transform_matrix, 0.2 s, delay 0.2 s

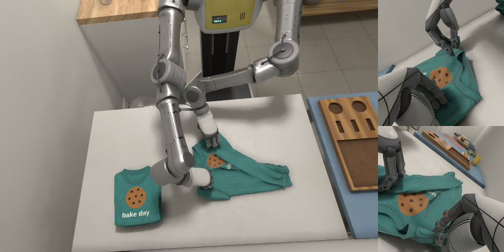R 804 -210 43, 0 -1 -100, 7 100 -1, 0, tips 19 53 131, 27 62 136, 5 59 135, -11 54 132. L 624 -165 24, 6 2 -100, -92 -38 -6, 40, tips 14 -23 134, 25 -79 135, 7 -79 135, -11 -80 131. Base. Camera 1007 -203 938, -45 -3 -89, 9 99 -8
right matrix: -0.997 0.071 -0.001 0.804 0.071 0.997 -0.005 -0.210 0.001 -0.005 -1.000 0.043; gripper: 0.000; thumb: 0.019 0.053 0.131; index: 0.027 0.062 0.136; middle: 0.005 0.059 0.135; ring: -0.011 0.054 0.132
left matrix: 0.376 -0.925 0.057 0.624 -0.927 -0.375 0.023 -0.165 0.000 -0.061 -0.998 0.024; gripper: 0.040; thumb: 0.014 -0.023 0.134; index: 0.025 -0.079 0.135; middle: 0.007 -0.079 0.135; ring: -0.011 -0.080 0.131
base: 0.000 0.000 0.000

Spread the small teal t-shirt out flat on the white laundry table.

right matrix: -0.997 0.071 -0.002 0.804 0.071 0.997 -0.006 -0.210 0.001 -0.006 -1.000 0.043; thumb: 0.023 0.086 0.110; index: 0.020 0.035 0.123; middle: 0.005 0.046 0.128; ring: -0.011 0.054 0.131
left matrix: 0.376 -0.925 0.057 0.624 -0.927 -0.375 0.023 -0.165 0.000 -0.061 -0.998 0.021; thumb: 0.014 -0.023 0.135; ring: -0.011 -0.079 0.131
